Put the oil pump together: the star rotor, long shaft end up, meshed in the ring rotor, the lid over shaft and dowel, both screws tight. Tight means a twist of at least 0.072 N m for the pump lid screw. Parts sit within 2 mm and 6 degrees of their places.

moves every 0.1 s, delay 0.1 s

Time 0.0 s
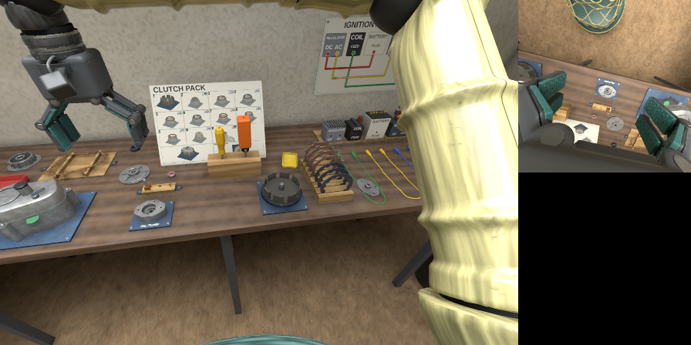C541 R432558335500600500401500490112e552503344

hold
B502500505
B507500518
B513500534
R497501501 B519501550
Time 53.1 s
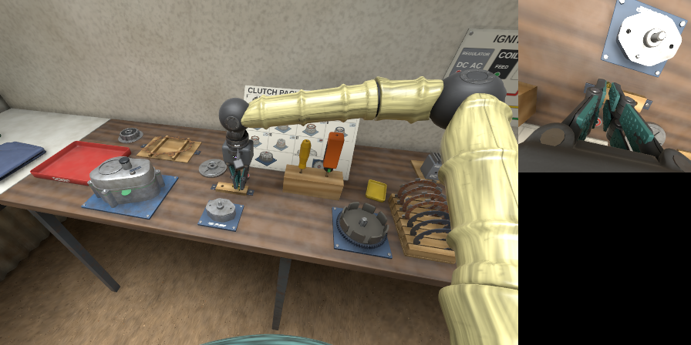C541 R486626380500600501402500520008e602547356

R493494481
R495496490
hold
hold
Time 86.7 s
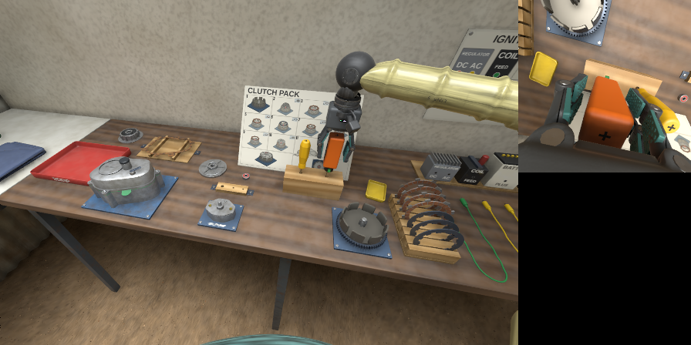C541 R557601388499600500403499524064e655549318

R499466499
R499468499
R498474497
R497477492
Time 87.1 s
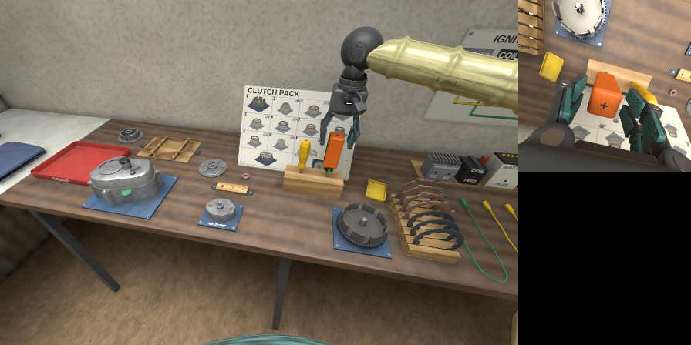C541 R557588388499600500403499524064e654545317

R495472484
R495470480
R496476479
R498485485
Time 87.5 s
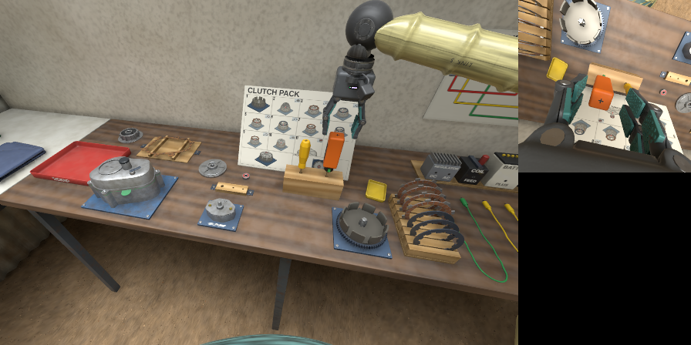C541 R556577383499600500403499524064e654541315

R499494493
R499499499500500500500
hold
hold
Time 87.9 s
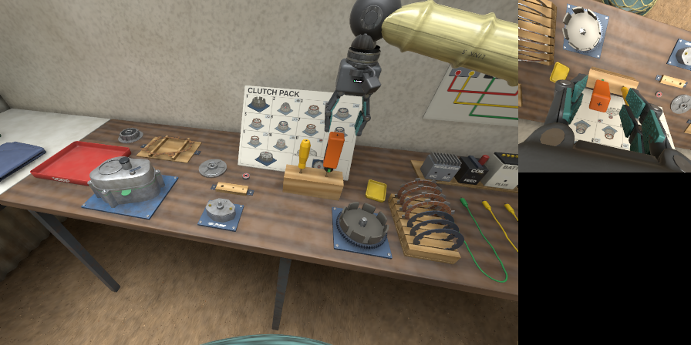C541 R555573379499600500403499524064e654539314

hold
hold
hold
hold
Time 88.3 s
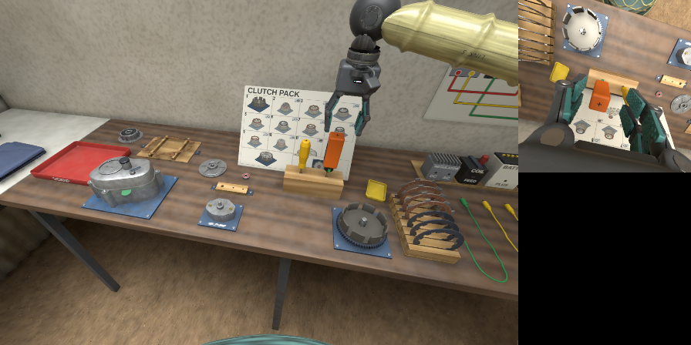C541 R555573379499600500403499524064e654539314

hold
hold
hold
